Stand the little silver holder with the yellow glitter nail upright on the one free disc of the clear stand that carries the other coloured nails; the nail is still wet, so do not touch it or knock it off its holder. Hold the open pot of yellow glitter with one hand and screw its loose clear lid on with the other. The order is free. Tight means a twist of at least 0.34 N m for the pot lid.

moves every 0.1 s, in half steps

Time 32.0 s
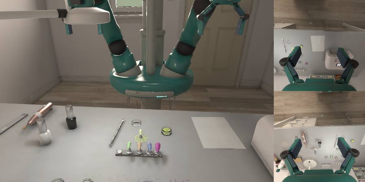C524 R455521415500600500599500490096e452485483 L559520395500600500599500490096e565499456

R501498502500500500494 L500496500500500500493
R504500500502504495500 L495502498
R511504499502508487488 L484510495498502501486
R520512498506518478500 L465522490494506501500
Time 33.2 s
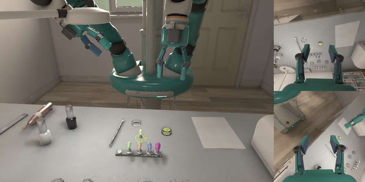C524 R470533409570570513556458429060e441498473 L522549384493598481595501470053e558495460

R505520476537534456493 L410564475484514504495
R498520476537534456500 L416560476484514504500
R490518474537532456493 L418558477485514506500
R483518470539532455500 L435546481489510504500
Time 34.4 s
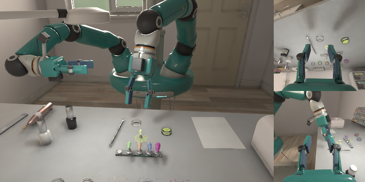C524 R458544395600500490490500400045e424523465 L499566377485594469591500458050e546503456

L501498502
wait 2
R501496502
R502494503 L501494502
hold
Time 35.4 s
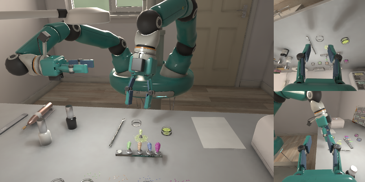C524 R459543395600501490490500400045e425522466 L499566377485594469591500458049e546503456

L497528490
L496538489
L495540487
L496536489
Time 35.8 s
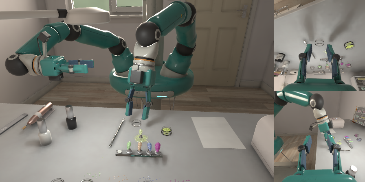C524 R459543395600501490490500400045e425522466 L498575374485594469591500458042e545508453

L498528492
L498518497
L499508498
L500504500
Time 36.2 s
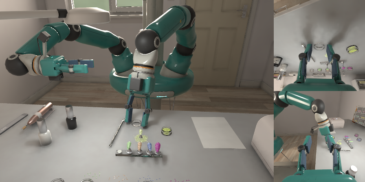C524 R459543395600500490490500400045e425522466 L498579373485594469591500458042e544511451

L500502500
hold
hold
L498502501500500500490
L498502501500500500490
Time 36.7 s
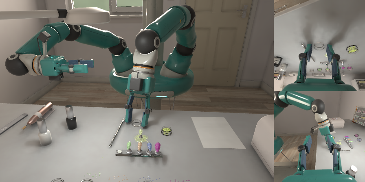C524 R459543395600501490490500400045e425522466 L498579373486594469591500458040e544511451

L500502500500500500490
L500502500500500500484
hold
hold
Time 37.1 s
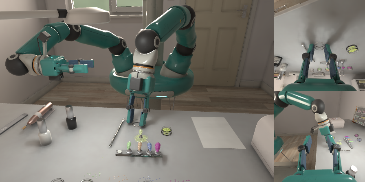C524 R459543395600500490490500400045e425522466 L498579373486594469591500458029e544511451

hold
hold
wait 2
R513498499 L500490500
R530500497 L499476503
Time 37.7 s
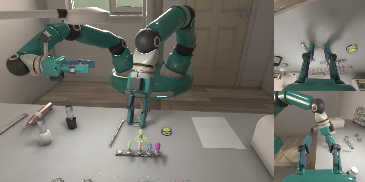C524 R460543395600500490490500400045e425522466 L498578373486594469591500458029e544511451

R554504495499500498500 L499452507504500503500
R574506493 L499440519509502509500
R586508491 L497444540518508520500
R589510491 L496458562528512530500
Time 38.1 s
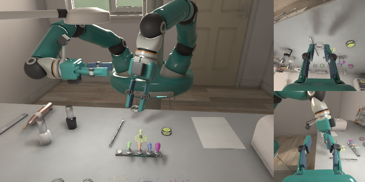C524 R477546393600500490490500400045e430518464 L497567379475594478589513455029e546507453

R587510492 L490466577535512542500
R578508493 L485470584539512549500
R562506495 L485472579537510555500
R540502498 L485472568535504558500
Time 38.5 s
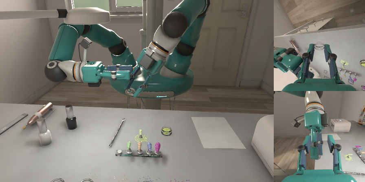C524 R492547392600499491491500400048e437516462 L495562395442581505573554459029e558500456

R520502498501502502500 L486470553534498561500
L484462545530494561500
L491456533522488561500
L502448515517480559500
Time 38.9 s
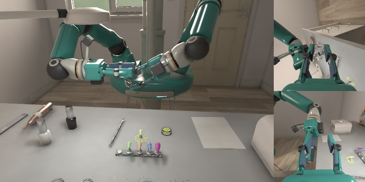C524 R493546391600499491491502400046e438515462 L493558401412546514543588479029e568502454

L518446488515468556500
L537450468514462554500
L556448453509456550500
L566448445507454542500
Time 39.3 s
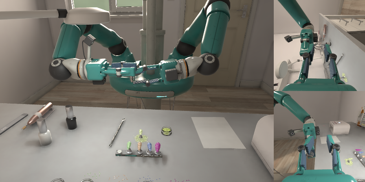C524 R495544390599497488488501401041e439515462 L499554397401514493514599497029e577502455

L560452448503462535500
L548456459501472527500
L534462474501482518500
hold
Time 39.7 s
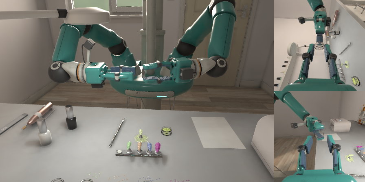C524 R493548391599499489489501401045e438516462 L507548390403500476500600500029e582501456

hold
L498500501
hold
R504496500500500500497
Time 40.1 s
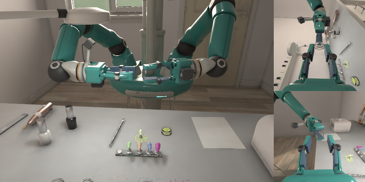C524 R493548391599500490490500401045e438516462 L507548390403501476501600500029e582501456

R509496500
R516498500
R522498499500500500496
R525496500
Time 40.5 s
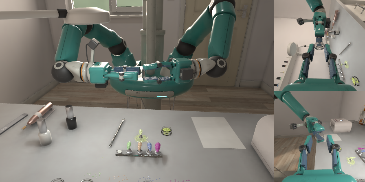C524 R497548391599500490490500401041e440515461 L507548390403501476501600500029e582501456

R524496498
R518496499
R512498500
R507498501
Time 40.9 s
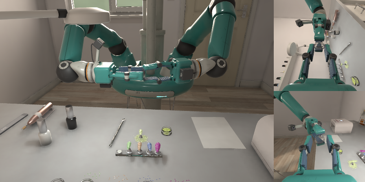C524 R501548390599500490490500401041e442515460 L507548390403501476501600500029e582501456

hold
hold
R499496503500500500479
hold
hold
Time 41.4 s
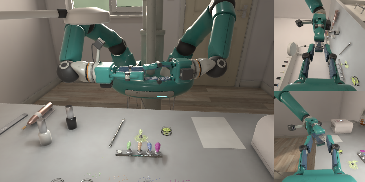C524 R501548390599500490490500401037e442515460 L507548390403501476501600500029e582501456

R500498500
hold
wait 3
L501496502500500500515
hold
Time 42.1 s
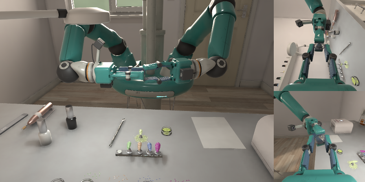C524 R501548390599500490490500401029e442515460 L507548390403501476501600500029e582501456

hold
hold
hold
hold
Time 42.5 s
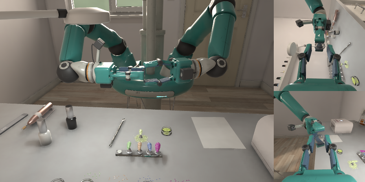C524 R501548390599500490490500401029e442515460 L507548390403501476501600500044e582501456

R497496504 L505498502
R493498504498500501500 L518498499
R499502510495494507500 L525498504498504497500
R512506521491484517500 L522500515498512488500
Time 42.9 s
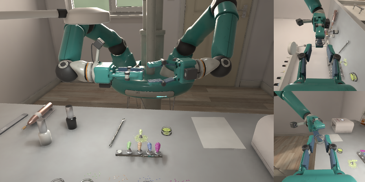C524 R500549391600502491491499400029e442515461 L510548390403502477502600500044e584501457

R528514530487476530500 L508506527497522474503
R539522538480468543500 L489512538494528460500
R540526539475462550500 L480518541490530449504
R533530534475462553500 L485520534486528442500
